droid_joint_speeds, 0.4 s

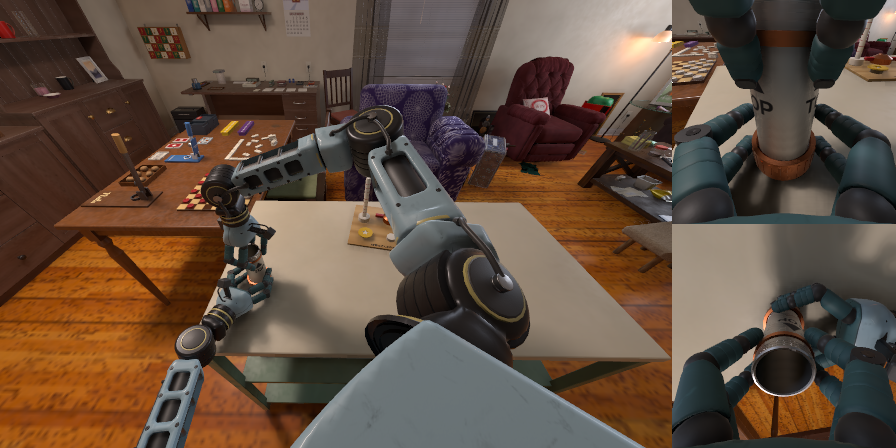R joints 111 46 -122 94 -76 72 113, 507 -239 106, 0 0 -100, -33 94 0, 37, tips 19 -27 130, 19 27 130, -19 28 131, -19 -28 131. L joints 29 -8 -49 59 96 -25 8, 507 -238 33, 33 -93 -17, -94 -33 0, 53, tips 19 35 131, 19 -34 131, -19 -36 131, -19 36 131. Torso joints 666. Base. Head -53 42. Camera 103 -69 572, 44 -59 -68, -80 -60 0

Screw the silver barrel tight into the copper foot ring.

[-0.01, 0.00, 0.01, 0.00, -0.01, 0.01, -0.07, 0.80, 0.000, 0.025, -0.005, 0.000, -0.031, -0.009, 0.000, -0.031, -0.010, 0.000, 0.031, -0.009, 0.00, 0.00, 0.00, 0.00, 0.00, 0.00, 0.00, 0.52, 0.000, 0.000, 0.000, 0.000, 0.000, 0.000, 0.000, 0.002, 0.000, 0.000, 0.000, 0.000, 0.000, 0.000, 0.000, 0.000, 0.00, 0.00]
